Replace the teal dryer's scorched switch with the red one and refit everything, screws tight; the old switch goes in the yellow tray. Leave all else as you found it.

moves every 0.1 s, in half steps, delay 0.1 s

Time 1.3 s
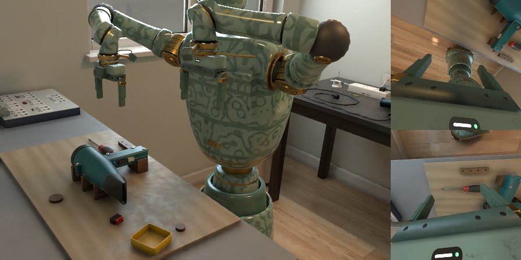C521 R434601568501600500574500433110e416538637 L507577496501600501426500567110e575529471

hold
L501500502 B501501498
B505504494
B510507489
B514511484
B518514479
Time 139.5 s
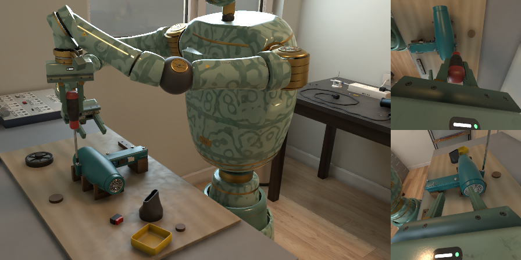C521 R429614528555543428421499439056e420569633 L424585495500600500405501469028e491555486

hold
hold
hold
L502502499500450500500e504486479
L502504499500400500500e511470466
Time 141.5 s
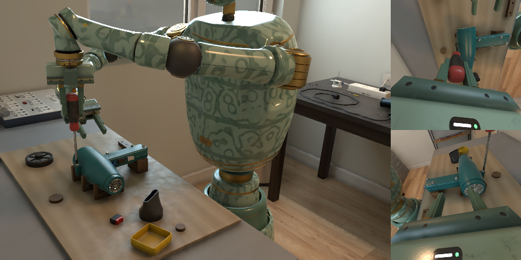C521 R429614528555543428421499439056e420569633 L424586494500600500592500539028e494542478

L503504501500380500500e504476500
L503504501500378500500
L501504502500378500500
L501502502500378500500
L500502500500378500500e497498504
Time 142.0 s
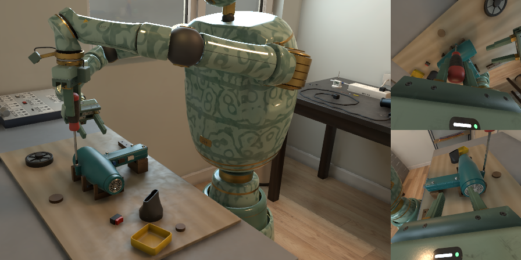C521 R429614528555543428421499439056e420569633 L424586494500600500505500600028e495536479

L500502500500378500500
L500502500500378500500e499500503
L500504500500378500500e498506501
L499504498500380500500
L501504497500380500500
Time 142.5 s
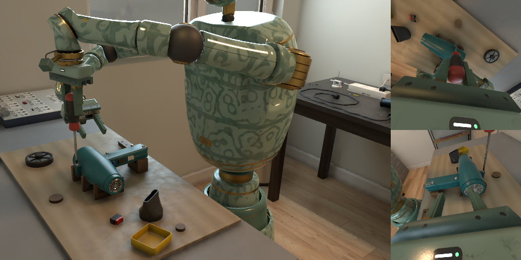C521 R429614528555543428421499439056e420569633 L424586495500600500412500548028e495535480

L501504497500386500500
L502504499499416498500
L502502499499454498500
L502494499497480499500
L502486499
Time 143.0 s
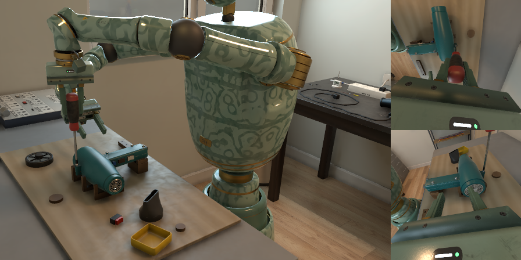C521 R429614528555543428421499439056e420569633 L424586495500600501406500466028e496532481

L502486499
hold
hold
L500498500
hold
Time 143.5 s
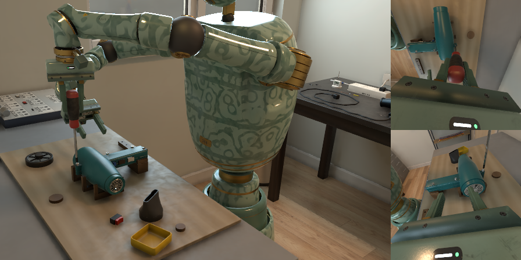C521 R429614528555543428421499439056e420569633 L424584494500600500407500464028e496531482

hold
hold
L503498501500546500500
L504498500500594500500
L504498500500610500500
L503500501499610498500
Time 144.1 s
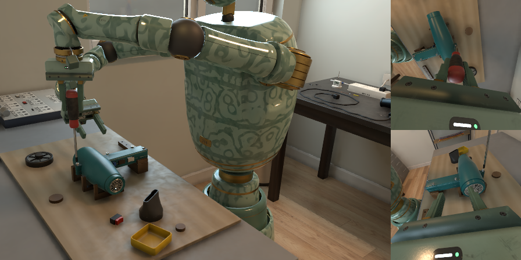C521 R428614528555543428421499439056e420569633 L424584495500600500400500498028e496532480

L503498501499610498500
L503498501500612500500
L502498499500610500500
L502498499500610500500
L502500499499610498500
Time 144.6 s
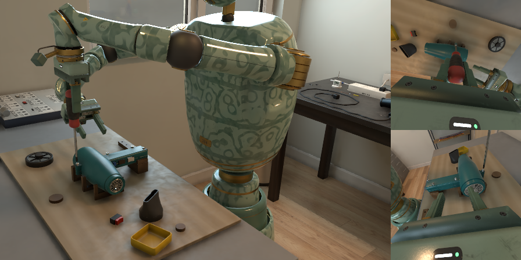C521 R429614528555543428421499439056e420569633 L425584494500600501448500585028e495538479

L502500499499612498500
L500498500500612500500
L500498500500612500500
L500498500500612500500
L500500500500612500500
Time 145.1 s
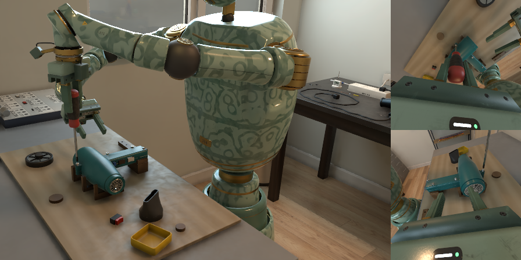C521 R429614528555543428421499439056e420569633 L424583494501600501547499588028e493544479

L500500500500610500500
L500498500500610500500
L501498502500612500500
L499498503498612501500e498510505
L498498501500612500500e501498502
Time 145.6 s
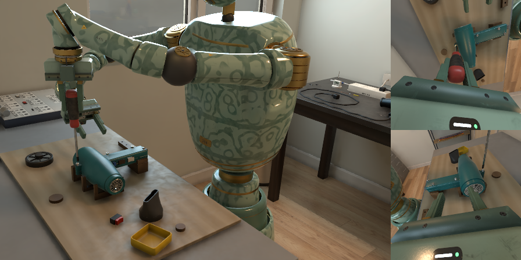C521 R429614528555543428421499439056e420569633 L424583494501600501600499503028e492549482

L500498500500612500500
L500500500500610500500e503502501
L501498502500610500500e501498502
L501498502500610500500e501500502
L499500503500612500500e500500500
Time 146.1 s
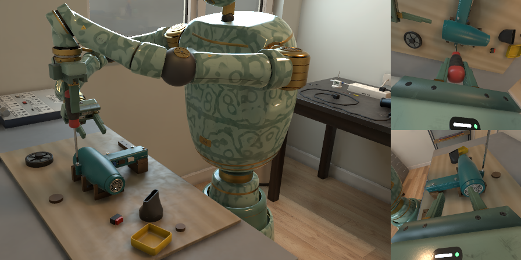C521 R428614528555543428421499439056e420569633 L424583494501600500553500415028e492549482

L499500503500612500500e502498499
L501498502502612499500e502496499
L503498501502610499500
L501498502500612500500
L501498502500612500500
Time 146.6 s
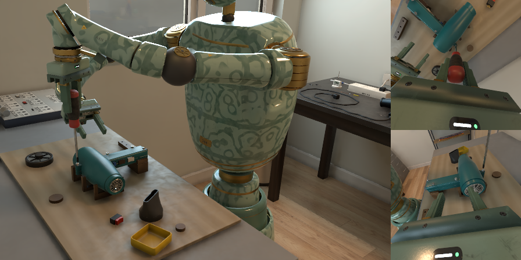C521 R429614528555543428421499439056e420570633 L424584494501600500453501412028e492549482

L504500503500606500500e493526516
L504508503500574500500e493538520
L501514502500540500500e494536522
L500510500e495522516
Le499508507
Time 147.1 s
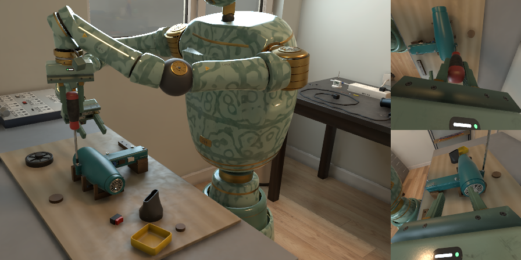C521 R429614528555543428421499439056e420569633 L424585495500600501405500470028e490557486

L502502499500500500500
hold
hold
hold
L502502499500448500500e503482480
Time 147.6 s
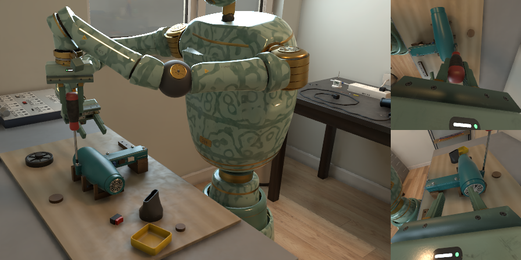C521 R429614528555543428421499439056e420569633 L424585495500600501404500472028e490557488

L502502499500398500500e510464465
L501504497500380500500
L501504497500378500500
L501504497499378498500
L501504497499378498500
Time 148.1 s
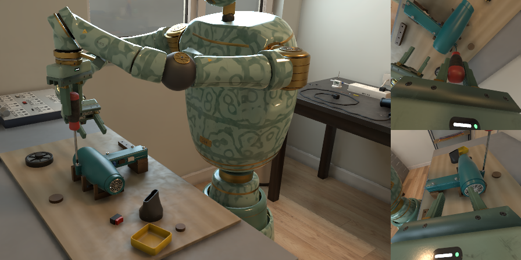C521 R429614528555543428421499439056e420569633 L424585495500600501464500407028e492551482

L503504498500378500500
L503504498500378500500
L503504498502378499500e506476490
L503504498501380497500
L503506498501380497500
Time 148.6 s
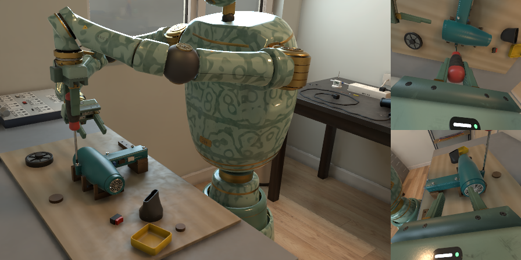C521 R429614528555543428421499439056e420569633 L424585494499600500568501427028e493546479

L504506500502378499500
L504506500502378499500
L504506500502378499500
L503504501501378497500
L503504501501380497500
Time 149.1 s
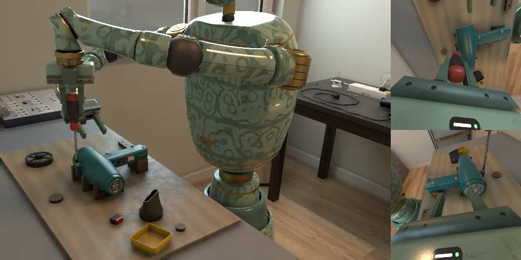C521 R429614528555543428421499439056e420569633 L424586494499600500595501530028e495541478

L503504501502380499500
L504504503502378499500
L501504502502378499500
L501504502502380499500
L501504502500380500500
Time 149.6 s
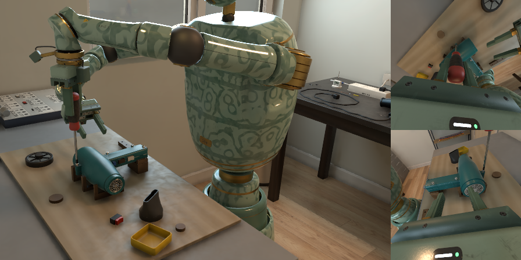C521 R429614528555543428421499439056e420569633 L425586494500600500515500599028e495536479

L501504502500380500500e499496503
L500504500500380500500e498504501
L500504500502378499500e498506501
L500504500500378500500e498506501
L500504500500378500500
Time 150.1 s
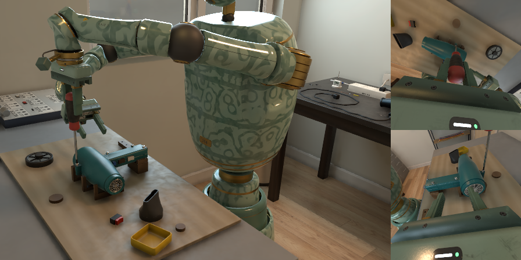C521 R429614528555543428421499439056e420569633 L424586495500600501418500557028e495534480

L499504498500378500500
L499504498500386500500
L501504497500418500500
L502502499500452500500
L502494499499478498500
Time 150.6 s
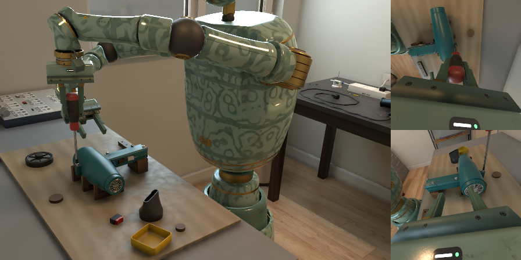C521 R429614528555543428421499439056e420569633 L424586495500600501405500469028e496532481

L502486499
L501486497
L502492499
hold
hold
hold
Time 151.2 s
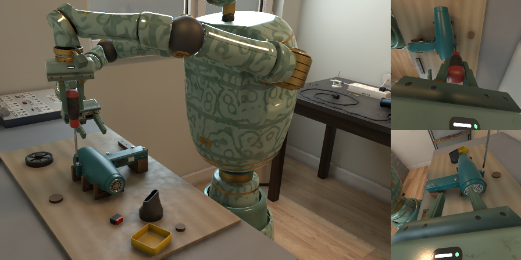C521 R429614528555543428421499439056e420569633 L424584494501600500407501463028e496530482

R501500502500500500463 L510474494500516500500
L524452486500534500500
L557452466500542500500
R504498500501498502500 L588466448500542500500
R517494502508490509500 L606476443502540499500
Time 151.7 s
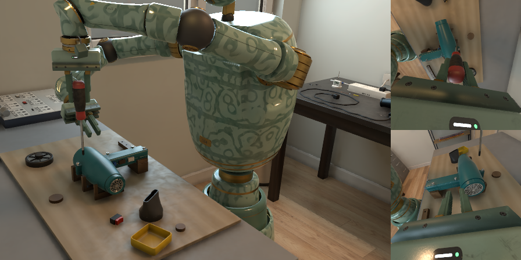C521 R428614528555543428421499439019e420569633 L432576489500600500401500487028e501526475

R531490506515480519500 L614484450502536499500
R544486512524470530500 L620490464499532498500
R554484515529462539500e480442461 L623496479501528497500
R556484514529458543500e479438447 L624498492501524497500
R556486510529456543500e481438433 L626502500501522497500
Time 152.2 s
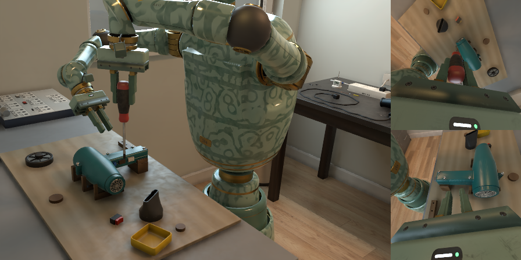C521 R439611531556568453439495421019e417561628 L463573479499600500402499518028e527521450

R555490504526456545500 L626502507501522497500
R556494498522454547500 L621502512501520497500
R559498490518454547500 L605502512501516497500
R558504481515454547500 L584502510501512497500
R556510473509454545500 L557502507501508497500
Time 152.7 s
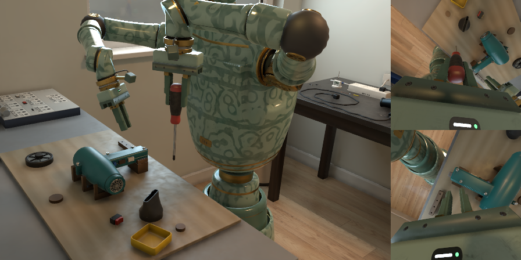C521 R454610530532594489480496402019e414545606 L494573481499600500406499535028e552522440

R556516469507454544500 L538500506501506497500
R548522471504460539500 L521500504
R536526478502470529500
R519528489502484515500
R507526496
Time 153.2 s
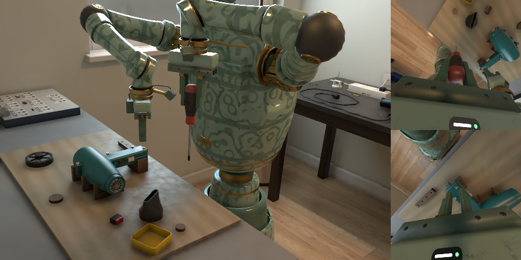C521 R466615522500600500516500401019e422534576 L501573481500600500408500539028e559522438

R500514500
hold
R501500502
hold
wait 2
R501504502
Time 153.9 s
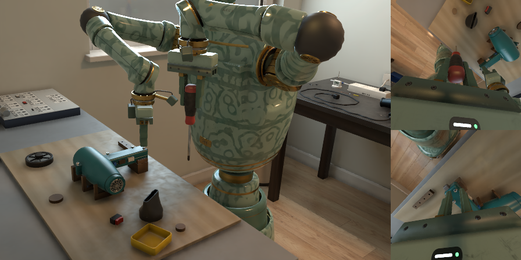C521 R466618522500600500517500401019e423536573 L501573481501600501408500538028e559522438

R501512502
R500514500
R500514500
R501514502
R501514502500498500500
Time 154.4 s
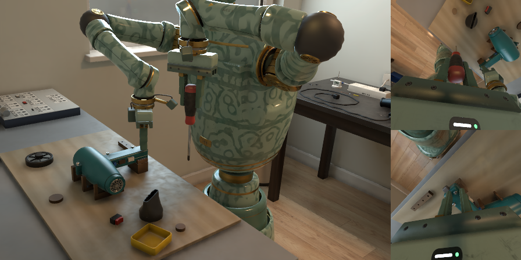C521 R466622522500600500517500401019e423538572 L501573481501600501408500538028e559522438

hold
R500504500500500500488
L500498500
hold
hold
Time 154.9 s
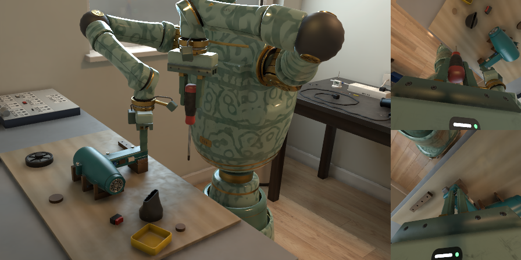C521 R466623522500600500517500402008e423538572 L501573482501600501408500538028e559522438

R501504502500496500497
R501504502500472500500
R501504502500448500500
R501504502500436500500
R499502503500438500500
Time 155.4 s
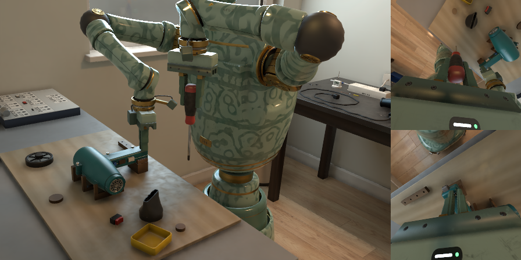C521 R466623522500600500542500409008e423537572 L501573481501600501408500538028e559522438

R499496503501462502500
R499490503
R501488502500498500500
hold
R500498500
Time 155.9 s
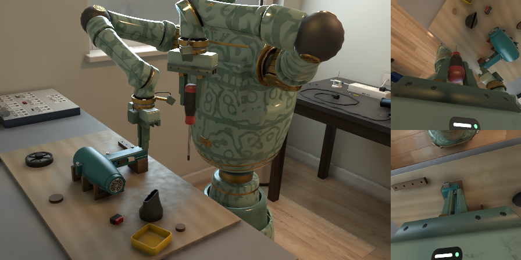C521 R466621523500600500561500421008e424535572 L501573481501600501408500538028e559522438

hold
hold
hold
R501486502
R499472507
R487470537
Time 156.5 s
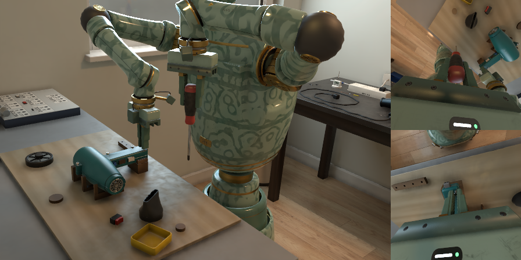C521 R466620523500600500561500421008e424534572 L500573481501600501408500538028e559522438

R473480570
R464506591502500499504
R464532591
R473548570
R484550548
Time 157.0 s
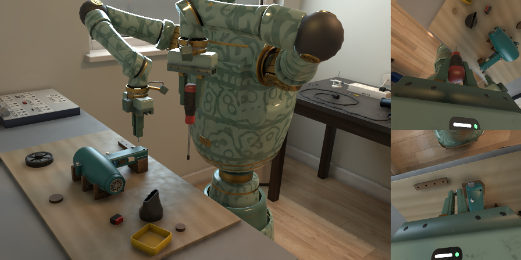C521 R459619540500600499561499421008e418532590 L500573482501600501408500538028e559522438

R491540528
R495528516
R498514508
hold
hold
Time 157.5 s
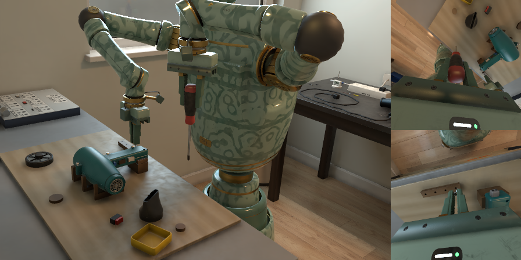C521 R457629547500600500561500421008e416538595 L500573481501600501408500538028e559522438

hold
hold
R500498500508500507500
R500498500518500511500
R502496499523500512500
R500496500523500512500
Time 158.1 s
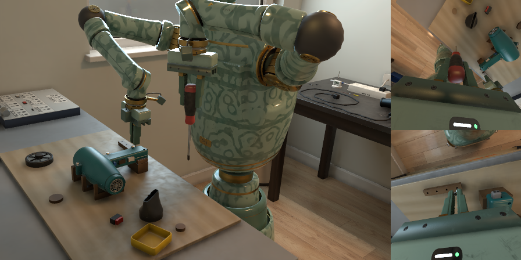C521 R457629547495600509561510421008e417536589 L501573481501600500408500538028e559522438

R500496500523500512500
R500496500521500513500
R500498500514500508500
hold
hold
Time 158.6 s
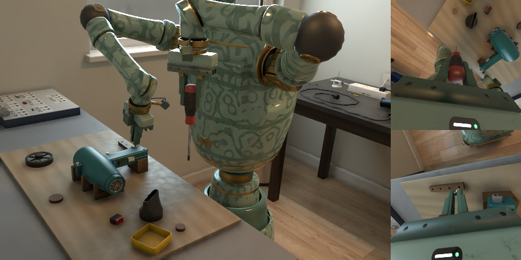C521 R457628547486596526559529425008e422533575 L501573481501600501408500538028e559522438

hold
hold
hold
R500508500
R499518503
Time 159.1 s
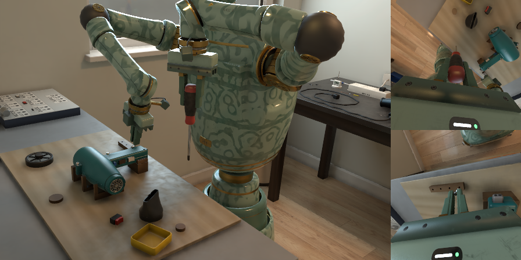C521 R456628547486596525559529425008e422533575 L501573481501600501408500538028e559522438

R501520502
R500514500
R500506500
hold
hold
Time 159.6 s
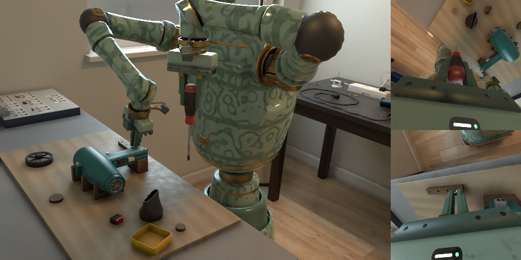C521 R456632547486596525559529425008e422536574 L500573481501600501408500538028e559522438

R500508500
R500516500
R501514502
R501504502500500500510
R503500501500500500509
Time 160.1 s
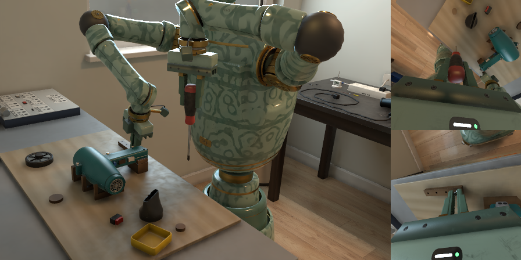C521 R456635547486596525559529425008e422538573 L500573481501600501408500538028e559522438

hold
hold
R500498500
R500490500
R501476497497502499500
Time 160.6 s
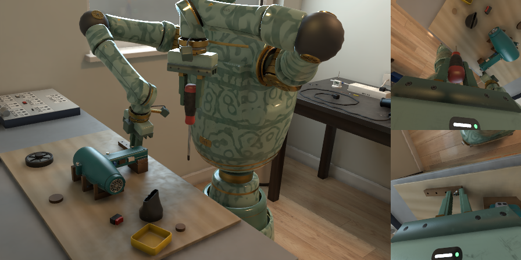C521 R456634547486596526559529425017e422538573 L500573481501600501408500538028e559522438

R502446483492510498500
R503424464486522496500
R505430440478536494500
R507452423473548492500
R505478424475546493500
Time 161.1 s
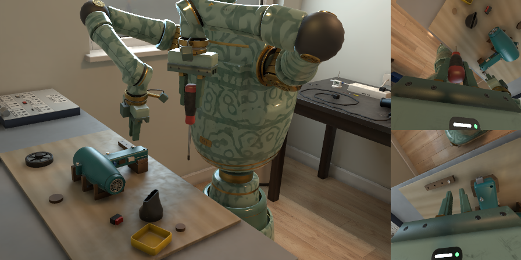C521 R457619537494599515543516411017e421531579 L501573482501600500408500538028e559522438

R504498438478536494500
R502504455482526496500
R502504471487518498500
R502502487
hold
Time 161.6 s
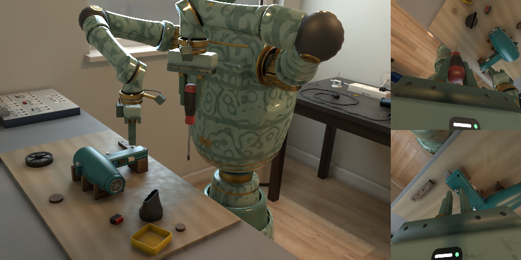C521 R458619524500600500518500402017e420536579 L500573481501600500408500538028e559522438

hold
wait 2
R502508499
R502516499
R500518500
R500514500
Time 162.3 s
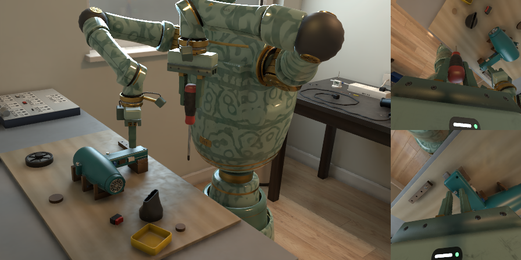C521 R458621524500600500518500402017e420537578 L500573481501600501408500538028e559522438

R500508500
R501502502500500500490
hold
hold
hold
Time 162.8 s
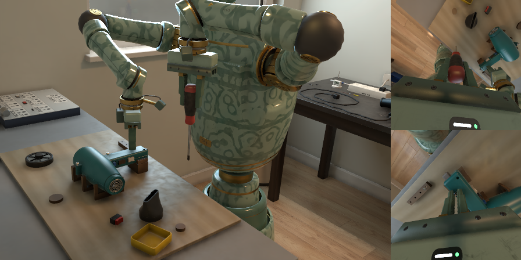C521 R458623524500600500518500402008e420538578 L500573481501600501408500538028e559522438

R500498500499496498497
R500498500500474500500
R500498500500448500500
R500498500500436500500
R500498500500440500500
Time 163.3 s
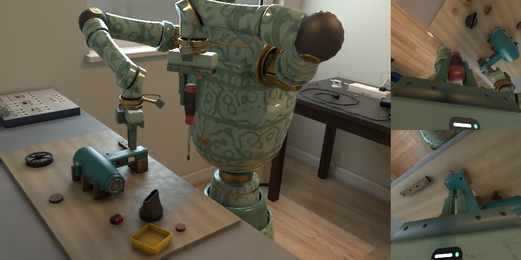C521 R458623524500600500543500410008e420537578 L501573481501600501408500538028e559522438

R501492502500462500500
R501486502
R501488502
hold
hold
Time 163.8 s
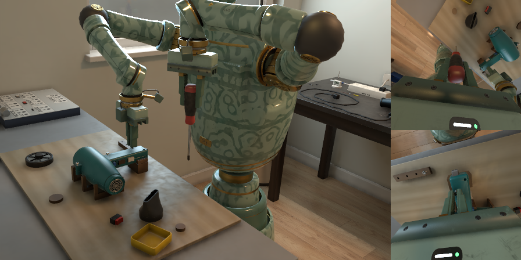C521 R458621524500600500562500422008e421535578 L500573481501600501408500538028e559522438

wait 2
R502486499
R499472507
R492470543
R484480582
R479506606
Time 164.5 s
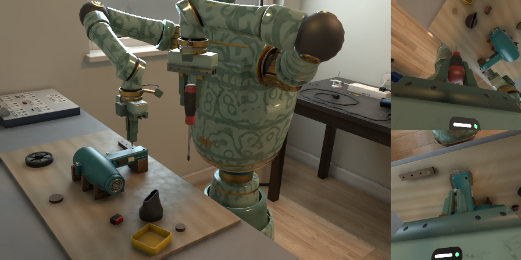C521 R457616527500600500562500421008e420532583 L501573481501600501408500538028e559522438

R480532608
R485548584
R490550556
R495542535
R498530522
